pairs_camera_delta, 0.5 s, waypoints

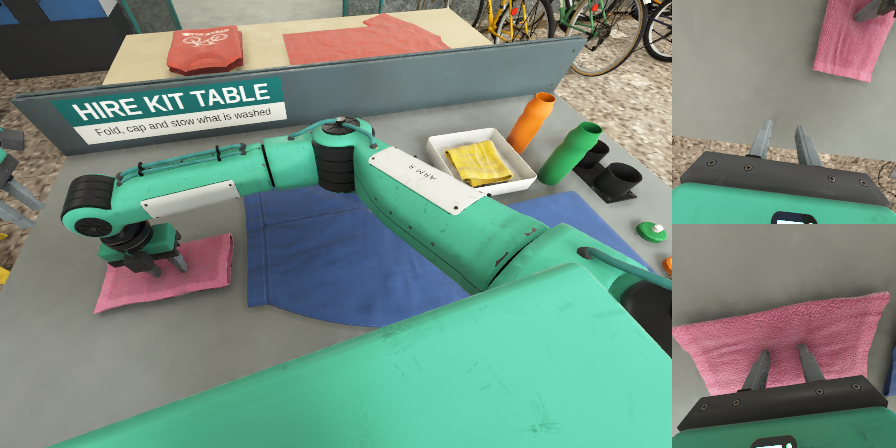R -346 92 579, 0 57 82, 98 -18 12, 42. L -578 -20 526, 1 58 81, 19 80 -57, 34. Base. Camera 545, 0 -58 -82

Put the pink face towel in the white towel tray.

R: position x=+0 y=+2 z=+2 rotation rx=-0.1 ry=+0.1 rz=+0.0 grip=-6 | L: position x=+0 y=+0 z=+0 | base forward=+0 left=+0 turn_left=+0.0
